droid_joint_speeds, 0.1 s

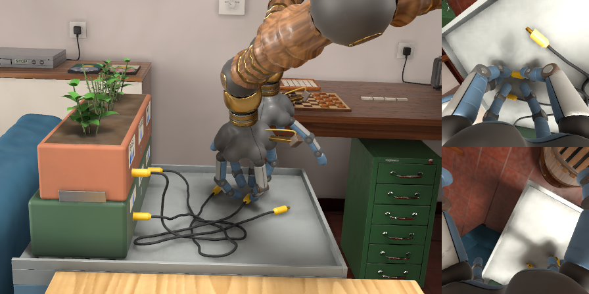R joints 27 84 -116 107 77 -80 4, 565 -98 51, -4 -22 -98, 17 96 -22, 195, tips 0 -136 159, 137 0 162, 1 137 162, -139 0 162. L joints 42 81 -116 105 86 -52 7, 597 78 35, -6 -32 -94, -58 78 -23, 35, tips 0 27 179, 27 0 179, 0 -27 179, -27 0 179. Torso joints 362. Camera 495 1308 510, 13 -95 -30, -99 -14 3

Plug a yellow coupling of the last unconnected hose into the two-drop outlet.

[-0.05, -0.05, -0.01, -0.06, -0.02, 0.01, 0.01, 0.00, 0.000, 0.000, 0.000, 0.000, 0.000, 0.000, 0.000, 0.000, 0.000, 0.000, 0.000, 0.000, -0.02, -0.04, -0.02, -0.04, -0.01, 0.00, -0.05, 0.82, 0.000, 0.000, 0.000, 0.000, 0.000, 0.000, 0.000, 0.000, 0.000, 0.000, 0.000, 0.000, 0.001]
